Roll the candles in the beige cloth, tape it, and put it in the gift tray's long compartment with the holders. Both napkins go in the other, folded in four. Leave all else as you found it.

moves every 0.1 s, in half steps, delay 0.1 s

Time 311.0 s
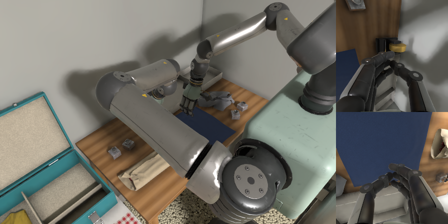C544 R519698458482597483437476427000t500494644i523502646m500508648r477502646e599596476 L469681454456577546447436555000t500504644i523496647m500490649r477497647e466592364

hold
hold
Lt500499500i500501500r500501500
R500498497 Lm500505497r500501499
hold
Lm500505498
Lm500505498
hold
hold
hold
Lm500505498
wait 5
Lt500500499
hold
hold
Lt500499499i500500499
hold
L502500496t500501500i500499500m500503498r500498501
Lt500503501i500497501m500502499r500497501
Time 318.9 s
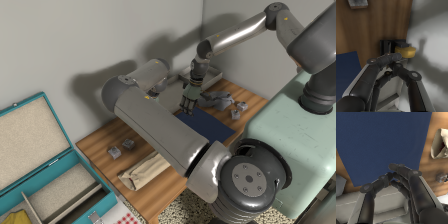C544 R518698458482597483437476427000t500494644i523502646m500508648r477502646e599596476 L466690458465586537440449562000t500500643i523511640m500487650r477511641e468598367

L491496508486500488500
L490498507488500487500
L490498507489500488500
L491498505488500489500
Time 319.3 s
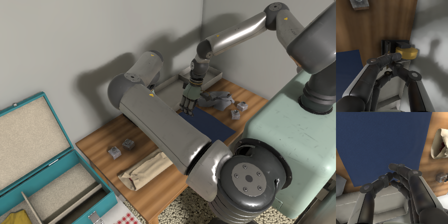C544 R519698458482597483437476427000t500494644i523502646m500508648r477502646e599596476 L463690460473592528436461567000t500500643i523511640m500487650r477511641e471598371

L491498505488500489500
L493498507489500488500
L493500507491498490500
L493498507492498491500
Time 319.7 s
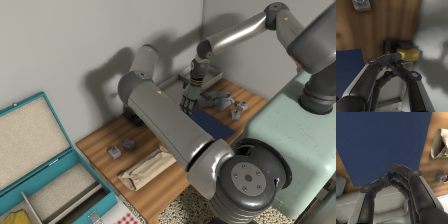C544 R519698458482597483437476427000t500494644i523502646m500508648r477502646e599596476 L461690462482597518433474570000t500500643i523511640m500487650r477511641e476600376

L493498504493500495500
L494496503496500498500
L494496503497500497500
L494496503
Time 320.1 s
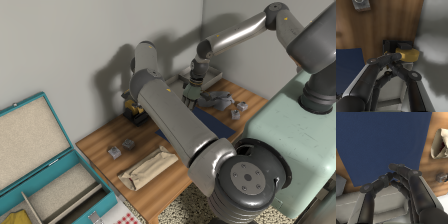C544 R519698458482597483437476427000t500494644i523502646m500508648r477502646e599596476 L460690464486598514432480571000t500500643i523511640m500487650r477511641e483603381

L496494501499500499500
L496490501499500499500
L496490498499500499500
L497490497
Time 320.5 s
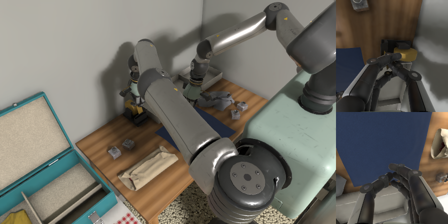C544 R518698458482597483437476427000t500494644i523502646m500508648r477502646e599596476 L459688466488598513432482571000t500500643i523511640m500487650r477511641e488604385

L499488499
L499486499
L497484497501500501500
L499482496504500504500
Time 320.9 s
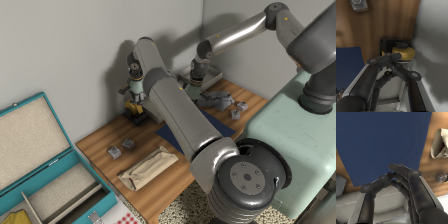C544 R518699458482597483437476427000t500494644i523502646m500508648r477502646e599596476 L458687466488599512432483571000t500500643i523511640m500487650r477511641e491605387

L499480493
L499480493505500503500
L500482494505500503500
L500484494504500504500
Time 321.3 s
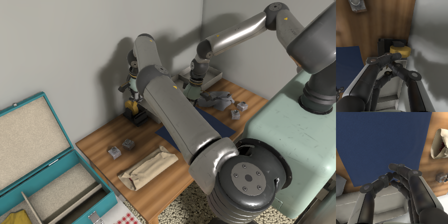C544 R518698458482597483437476427000t500494644i523502646m500508648r477502646e599596476 L457682467485598516432478570000t500500643i523511640m500487650r477511641e487601384

L502490496503500503500
L502494496
hold
hold
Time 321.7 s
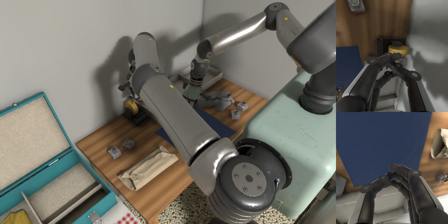C544 R519698458482597483437476427000t500494644i523502646m500508648r477502646e599596476 L457681467483597517433476570000t500500643i523511640m500487650r477511641e485599382

hold
hold
hold
L502498493
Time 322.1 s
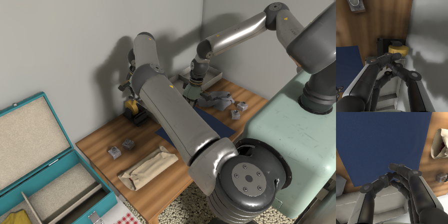C544 R519698458482597483437476427000t500494644i523502646m500508648r477502646e599596476 L457681467483597517433476570000t500500643i523511640m500487650r477511641e485599382

hold
hold
hold
L502500487501500501500
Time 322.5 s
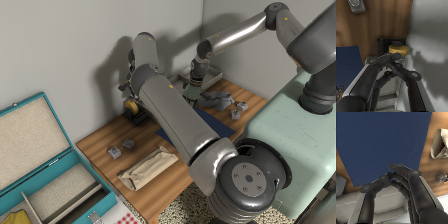C544 R518698458482597483437476427000t500494644i523502646m500508648r477502646e599596476 L457681467483597517433476570000t500500643i523511640m500487650r477511641e484599382

L504500478503500503500
L505498463505500506500
L507500454508502506500
L510502442509502508500
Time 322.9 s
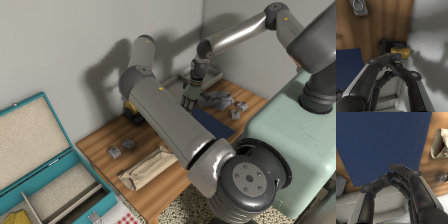C544 R518699458482597483437476427000t500494644i523502646m500508648r477502646e599596476 L458681462480596520433472569000t500500643i523511640m500487650r477511641e477596376

L512502436509500510500
L514502431511500512500
L515502427512502511500
L515504427511502509500
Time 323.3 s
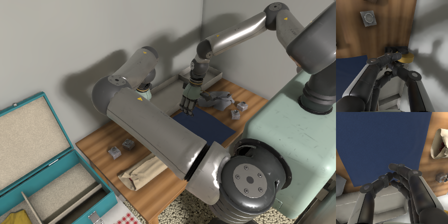C544 R518698458482597483437476427000t500494644i523502646m500508648r477502646e599596476 L461682448473592527436462567000t500499642i523511640m500486650r477511641e464594362

L514506431508502509500e472492450
R500498497e489498497 L512506436508502509500
R497498497e489494497 L512506441507500507500
R491498492497500500500 L512510438505500506500
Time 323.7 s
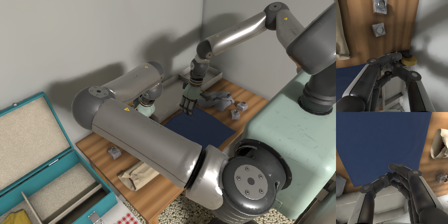C544 R518698457483597483437476427000t500494644i523502646m500508648r477502646e599596475 L463683434467588534440452565000t500499642i523511640m500486650r477511641e457592349

R481500488496500501500 L512512438505500506500
R471500483494500500500 L512514436507502507500
R466498477493500501500 L514516434507502507500
R460498474491500502500 L514520434507500507500
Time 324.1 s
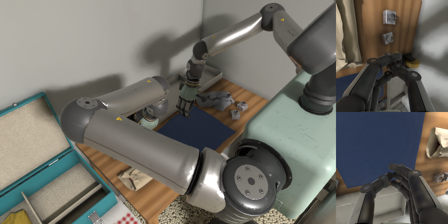C544 R514699455483597480436474427000t500494644i523502646m500508648r477502646e595596475 L466685423463585538443447563000t500498642i523511640m500486651r477511641e453593341

R455500473490500501500 L514520434507500507500
R451502469490498501500 L513520437505502506500
R448500466489498502500 L513522440505502506500
R448500466489500502500 L514522444504500507500t500482488e493514490
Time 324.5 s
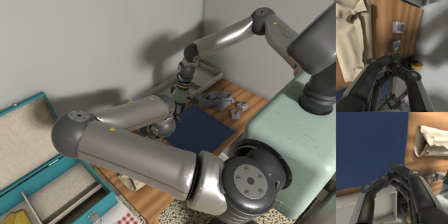C544 R503699448482594472437467429000t500494644i523502646m500508648r477502646e587599473 L468691407459581543447441560000t500498642i523511640m500486651r477511641e449596334

R448500466487500501500 L514522447503500506500e495514491
R451502463487500501500 L514520455504500504500e496512493
R451502463489500502500 L512520462e496518496
R457502466489500502500 L510516472503500503500e497518500
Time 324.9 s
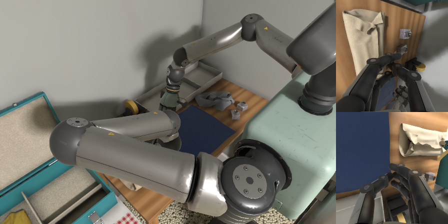C544 R491699440482591463438460433000t500494644i523502646m500508648r477502646e577603469 L471695397456578546449437559000t500498642i523511640m500486651r477511641e448599332

R462502467489500502500 L510516478
R465504464487500501500 L509514486
R464508463487498501500e459520478 L509514492
R465512461487498501500e459518475 L509514495
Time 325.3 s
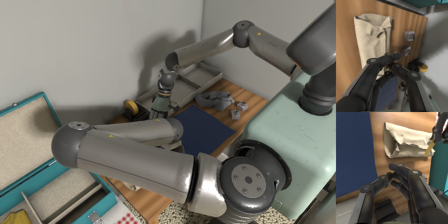C544 R484700434482588456438455436000t500494644i523502646m500508648r477502646e569608465 L472699393456577546450436558000t500498642i523511640m500486651r477511641e448602332

R468514461487498501500e463526474 L507514496
R472512466487498501500 L507512496
R477512472490500501500 L504508496
R487506482494500500500 L504504496
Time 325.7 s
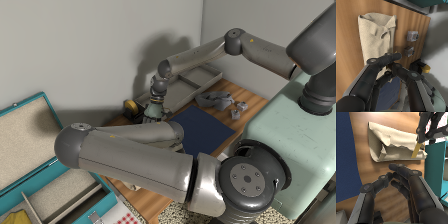C544 R475703425483583446439448440000t500494644i523502646m500508648r477502646e561613460 L473702392456577546450436558000t500498642i523511640m500486651r477511641e448605334

R496502490
hold
hold
hold
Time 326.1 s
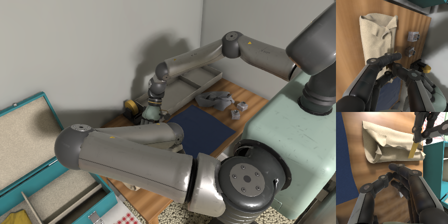C544 R474704423483582445439448441000t500494644i523502646m500508648r477502646e559614458 L473703391456577546450436558000t500498642i523511640m500486651r477511641e448606334

L503498500
hold
R503498500
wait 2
R499498496 L503500500t500485490i500499501m500525489r500499500
R493500490 L503504500t500487492i500497502m500524490r500497501
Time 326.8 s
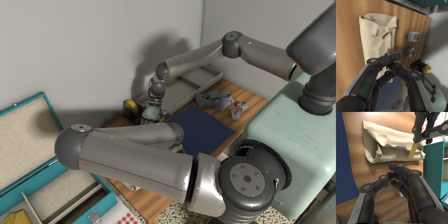C544 R474704423483582445439447441000t500494644i523502646m500508648r477502646e559614458 L473703392456577546450436558000t500498642i523511640m500486651r477511641e448606334

R488502481 L501506501t500489494m500523491r500496502
R484504476 L500506503t500490494i500497502m500522491
R482504473 L501508501t500491495i500497502m500521492r500497502
R482504473 L501508501
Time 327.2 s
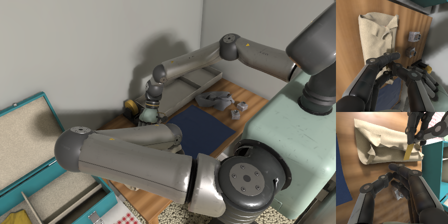C544 R470705419483582445439448441000t500494644i523502646m500508648r477502646e557615456 L473705392455577546450436558000t500498642i523508642m500486651r477508642e448607333

R483504475 L503506503t500492496
R484504474 L504506502
R485504471 L504506499i500499500m500520492
R485506471 L504506499
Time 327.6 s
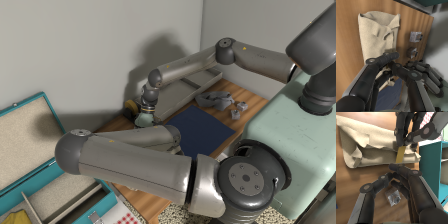C544 R466706413483582445439448441000t500494644i523502646m500508648r477502646e552617451 L472707392455577546450436558000t500499642i523506643m500486651r477506643e447609333

R486506472 L503504500
R487506474 L503504500
R491504478 L503502500t500493496
R494504484
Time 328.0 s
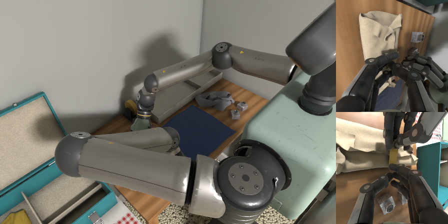C544 R463708408483582445439448441000t500494644i523502646m500508648r477502646e549619447 L472708392456577546450436558000t500499642i523506643m500486651r477506643e447610332

R496504487
R499504490
R502504493 Lr500499500
R503502495
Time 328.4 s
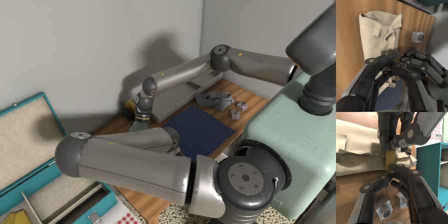C544 R461709405483582445439448441000t500494644i523502646m500508648r477502646e547620445 L472708392456577546450436558000t500499642i523506643m500486651r477506643e447610332

R503500497
hold
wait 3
L504498502
L507498505
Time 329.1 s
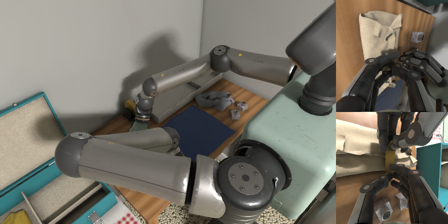C544 R461710404483582445439447441000t500494644i523502646m500508648r477502646e547621445 L472708392456577546450436558000t500499642i523506643m500486651r477505643e447610332

hold
hold
hold
R503500497
R503504497
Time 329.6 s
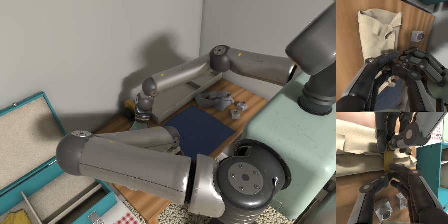C544 R461710404483582445439447441000t500494644i523502646m500508648r477502646e547621445 L473708393456577546450436558000t500499642i523506643m500486651r477505643e447610333

R503508497
R504510499
R504510499
R503510497
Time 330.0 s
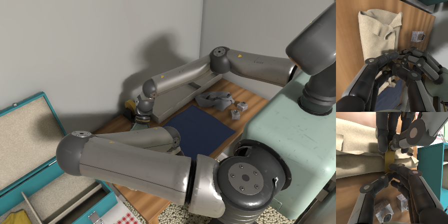C544 R461712404483582445439447441000t500494644i523502646m500508648r477502646e547622444 L473708393456577546450436558000t500499642i523506643m500486651r477505643e447610333

R503510497i500499500r500499500
R503508497t500506497i500497499m500494497r500497499
R503504500t500508496i500496498m500493497r500496498
R503506500t500504499i500499500m500494498r500499500
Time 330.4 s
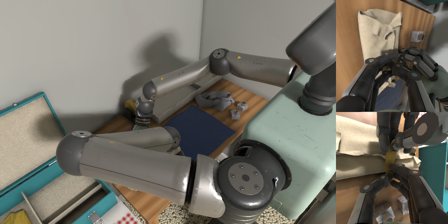C544 R461714404483582445439447441000t500494644i523502646m500508648r477502646e546623443 L473708393455577546450436558000t500499642i523506643m500486651r477505643e447610333

Ri500499500
Rt500503499
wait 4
Lt500494497i500498501m500519493r500499501
Lt500499499i500496502m500516494r500496502
Lt500507502i500489503m500509495r500489503
L503498500499500499500i500492503m500510496r500492503
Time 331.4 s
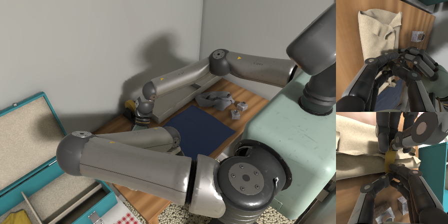C544 R461714403483581444439447441000t500495644i523501645m500508648r477501646e546624443 L473708393455577546450436558000t500499643i523504644m500486651r477504644e447610333

L504500499t500510503i500491502m500507495r500491502
L504500499497500500500i500497501m500509495r500497501
L504500499496500498500t500511502i500495500m500505495r500495500
Lt500507502i500498500m500506496r500498500
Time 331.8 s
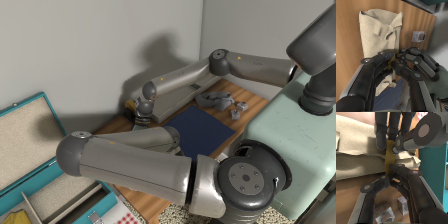C544 R461714403483581444439447441000t500495644i523501645m500508648r477501646e546624443 L473709393456578545449437559000t500507644i523495647m500490648r477495647e447610333

L503498497499500499500t500508501i500495500m500500497r500495500
L504498496497500497500t500501500i500497500m500499499r500497500
L507496493495500494500t500502499i500495500m500494499r500495500
L510496491493500493500t500498499i500498500m500495500r500498500
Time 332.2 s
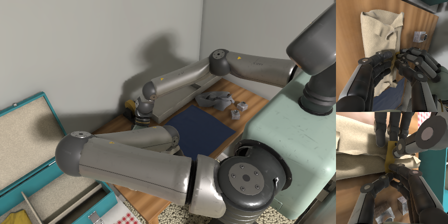C544 R461714403483581444439447441000t500495644i523502646m500508648r477501646e546624443 L473709392457579544448439560004t500515646i523491647m500493644r477491647e447610332

L513496488492500494500t500502499i500495500m500492501r500495500
L514496485491500492500t500501500i500498500m500495502r500498500
L512496486489500491500t500504500i500495500m500494502r500495500
L512496486491500490500t500502500i500498500m500498502r500498500e498484489
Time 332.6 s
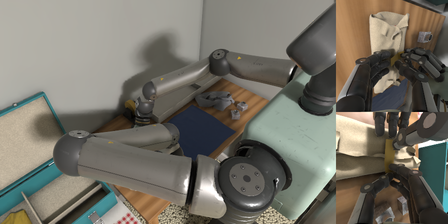C544 R461714403483581444439447441000t500495644i523502646m500508648r477501646e546624443 L475709390461583540445445563010t500515645i523487647m500487645r477487647e447608331

L511496488491500490500t500505500i500495500m500496501r500495500
L506494489489500491500t500502500i500499500m500499500r500499500
L499486487489498491500t500504500i500496500m500496500r500496500
L494478484491498490500t500501500i500499500m500499500r500499500
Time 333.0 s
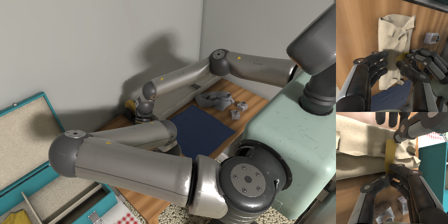C544 R461714403483581444439447441000t500495644i523502646m500508648r477501646e546624443 L477708387469589533441455567018t500519645i523483647m500483647r477483647e447605329

L491470481491496490500t500504500i500496500m500496500r500495500
L488466478491496490500t500501500i500499500m500499500r500499500
L486464478491496490500t500504500i500496500m500496500r500496500
L481464476491498490500t500501500i500499500m500499500r500499500
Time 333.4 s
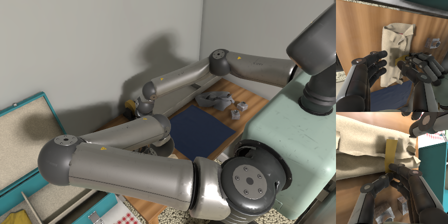C544 R461714403483581444439447441000t500495644i523502646m500508648r477501646e546624443 L475702383475593525436464568023t500521645i523480647m500480647r477480647e446600320

L479468476491498490500t500504500i500496500m500496500r500496500
L476472479493498490500t500501500i500499500m500499500r500499500
L469474480496498490500t500504500i500496500m500496500r500496500
L462472478498498489500t500501500i500499500m500499500r500499500
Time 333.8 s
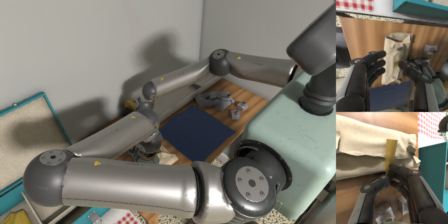C544 R461714403483581444439447441000t500495644i523502646m500508648r477501646e546624443 L470696378483597519433474569029t500524645i523478647m500477647r477477647e446596308

L455472476498498486500t500504500i500496500m500496500r500496500
L449472476499498487500t500501500i500499500m500499500r500499500e511500434
L449474476499498487500t500504500i500496500m500496500r500496500
L454478482502498487500t500501500i500499500m500499500r500499500
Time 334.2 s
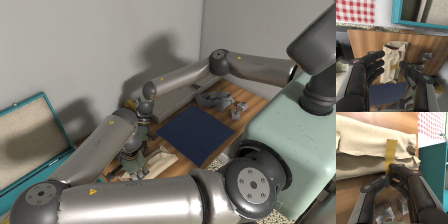C544 R461714403483581445439447441000t500495644i523502646m500508648r477501646e546624443 L460690372492598518430481568034t500526645i523475647m500474647r477475647e448597292

L461482487502498490500t500504500i500496500m500497500r500496500
L470484487500500492500t500501500i500499500m500500499r500499500
L482490492t500504500i500496500m500497500r500497500
L493496498t500507500i500494500m500494500r500494500
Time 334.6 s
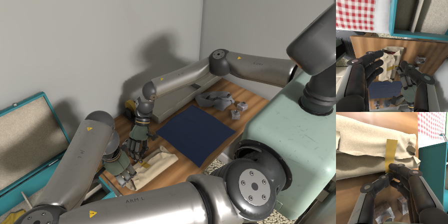C544 R461714403483581444439447441000t500495644i523502646m500508648r477501646e546624443 L451686369500598519428487568039t500529645i523472647m500472647r477472647e450598283

L500498500t500510500i500491500m500490501r500491500
Li500492500m500491500r500492500
hold
hold
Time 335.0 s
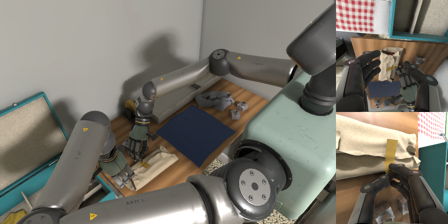C544 R461714403483581444439447441000t500495644i523502646m500508648r477501646e546624443 L450685368500598519428487568052t500535645i523466647m500466647r477466647e450598282

Lm500499500
hold
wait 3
R506498500504502502500
R507492502508504500500
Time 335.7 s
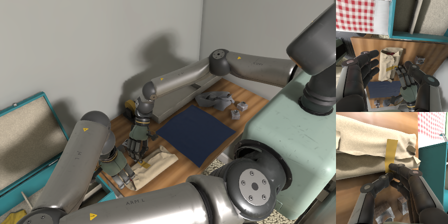C544 R461714403483582445439447441000t500495644i523502646m500508648r477501646e546624443 L450685368500598519428487568059t500539645i523462647m500462647r477463647e450598282

R508484500513506499500
R507476499518506500500t500504498
R506476497520506498500t500505498i500499500r500499500
R507480496519506497500t500506497i500498499m500493497r500498499
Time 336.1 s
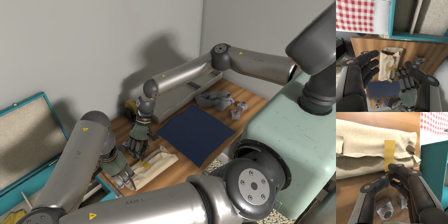C544 R462711404481587455436454438000t500495644i523501646m500509648r477501646e547620445 L450685368500598519428487568059t500539645i523462647m500462647r477463647e450598282

R508484491520504495500m500492497e481466482
R512484487524504494500t500504499i500501500m500493498r500501500
R514486482524504494500t500505498i500501500m500493497r500501500
R517486480524504494500
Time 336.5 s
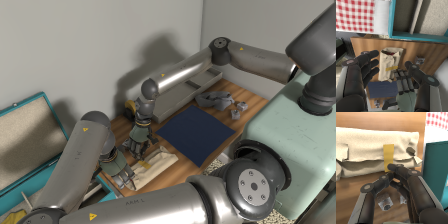C544 R464708402483594470432467434000t500495644i523500645m500509648r477500645e545612443 L450685368500598519428487568059t500539645i523462647m500462647r477463647e450598282

R518488481522504494500t500501500i500502501m500495498r500502501
R517492482517502495500t500499500i500503501m500496498r500503501
R515496484513502496500
R513498488
